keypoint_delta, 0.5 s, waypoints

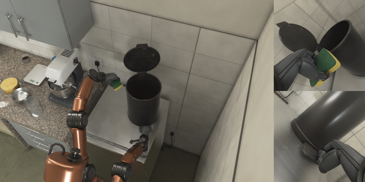R 44 1632 887, 13 85 51, 22 -52 82, 0, tips 18 37 68, 14 43 105, 5 37 63, -9 34 56. L -163 1277 1054, 22 97 15, -83 26 -49, 29, tips 12 -10 105, 12 -68 106, 5 -37 61, -8 -34 54. Camera 1654, -1 79 61, 100 1 0

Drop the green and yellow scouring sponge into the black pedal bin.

R501512502500503496500503496t501501500i499506501m500499500r500500500 L596458490532492519503494506t500493499i501506499m500500499r500500500
